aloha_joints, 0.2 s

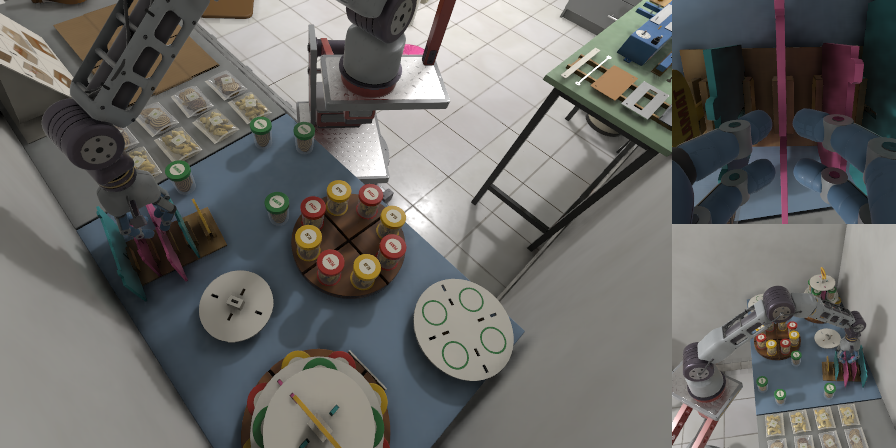R joints 49 50 74 0 57 15, 738 -514 896, -1 0 -100, 44 -90 0, 13, tips 18 -15 147, 18 14 146, -18 14 146, -18 -14 146. Torso joints 399. Base. Camera 1125 -220 1543, -48 11 -87, 10 99 7
[0.847, 0.867, 1.289, -0.006, 0.987, 0.267, 0.10, 0.018, -0.015, 0.147, 0.018, 0.014, 0.146, -0.018, 0.014, 0.146, -0.018, -0.014, 0.146, 0.399, 0.000, 0.000, 0.000]

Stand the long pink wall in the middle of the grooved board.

[0.847, 0.885, 1.297, -0.007, 0.961, 0.267, 0.11, 0.018, -0.014, 0.146, 0.018, 0.015, 0.146, -0.018, 0.015, 0.147, -0.018, -0.015, 0.146, 0.399, 0.000, 0.000, 0.000]
